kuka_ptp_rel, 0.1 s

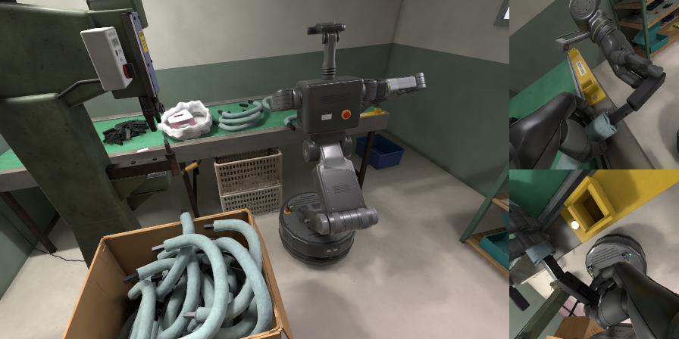R joints 91 83 -118 115 132 -52 71, 292 -224 773, -29 95 -8, 12 -4 -99, 22, tips 16 30 124, 21 67 125, 3 67 125, -12 62 122, -28 63 109. L joints 75 -2 -77 72 83 -62 -20, 434 -194 770, -12 0 -99, -1 100 0, 33, tips 15 -20 125, 20 -68 125, 3 -68 126, -13 -67 122, -28 -64 109. Torso joints 197. Base. Camera -1124 541 1494, 82 -10 -57, -17 -98 -7

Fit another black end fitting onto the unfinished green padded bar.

R: PTP_REL {A1 0.11, A2 -0.05, A3 0.12, A4 0.27, A5 -0.15, A6 0.06, A7 0.45}
R: GRIP(6.6)
L: GRIP(17.8)
